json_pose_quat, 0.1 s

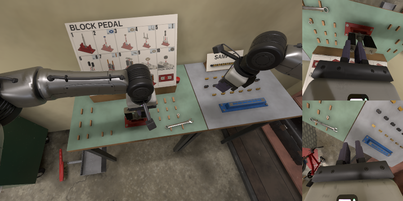R 480 -317 203, 13 12 -98, 66 -75 0, 17. L 454 -10 141, 0 0 -100, 0 100 0, 15. Base. Head -8 60. Camera 226 -10 604, 49 -7 -87, -14 -99 0
{"right": {"position": [0.480, -0.317, 0.203], "rotation": [0.032, -0.931, -0.354, -0.082], "gripper": 0.017}, "left": {"position": [0.454, -0.010, 0.141], "rotation": [0.002, 0.000, 1.000, -0.002], "gripper": 0.015}, "base": [0.000, 0.000, 0.000], "head": [-0.144, 1.049]}

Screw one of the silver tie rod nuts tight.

{"right": {"position": [0.481, -0.317, 0.203]}, "left": {"position": [0.457, -0.017, 0.142], "rotation": [0.002, -0.217, 0.976, -0.002]}}
